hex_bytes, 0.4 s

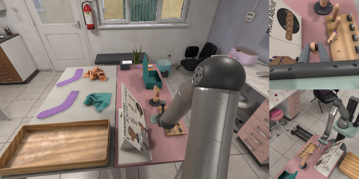R 142 651 544, -7 71 70, 100 0 9, 21. Camera 769, 0 62 79, 100 0 0

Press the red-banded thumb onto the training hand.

8927FE76C800800800FFF
